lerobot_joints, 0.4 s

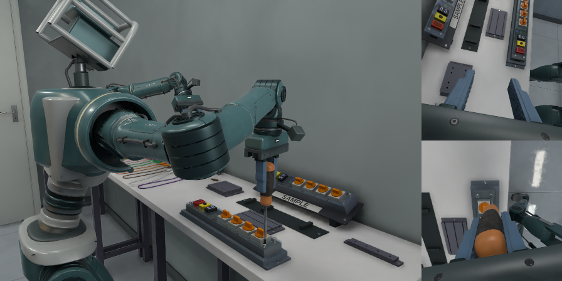R joints 43 94 -28 120 -79 101 106, 319 -412 1045, 0 1 -100, -98 -22 0, 29. L joints 102 51 -86 100 -53 70 -42, 457 105 1122, 0 -66 -75, -100 1 0, 50. Torso joints 394. Base. Camera -197 -939 1288, 56 81 -18, 82 -57 -1
{"right_j1.pos": 43.3, "right_j2.pos": 94.4, "right_j3.pos": -28.4, "right_j4.pos": 120.5, "right_j5.pos": -79.1, "right_j6.pos": 101.0, "right_j7.pos": 106.3, "right_grip.pos": 26, "left_j1.pos": 102.1, "left_j2.pos": 50.8, "left_j3.pos": -86.4, "left_j4.pos": 100.1, "left_j5.pos": -53.1, "left_j6.pos": 69.5, "left_j7.pos": -42.0, "left_grip.pos": 46, "t1.pos": 394.1, "forward.pos": 0.0, "left.pos": 0.0, "turn_left.pos": 0.0}

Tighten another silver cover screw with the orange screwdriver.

{"right_j1.pos": 45.9, "right_j2.pos": 92.9, "right_j3.pos": -29.2, "right_j4.pos": 120.5, "right_j5.pos": -79.5, "right_j6.pos": 103.6, "right_j7.pos": 146.1, "right_grip.pos": 0, "left_j1.pos": 102.2, "left_j2.pos": 50.8, "left_j3.pos": -86.3, "left_j4.pos": 100.1, "left_j5.pos": -53.0, "left_j6.pos": 69.6, "left_j7.pos": -42.0, "left_grip.pos": 46, "t1.pos": 393.6, "forward.pos": 0.0, "left.pos": -0.1, "turn_left.pos": 0.0}
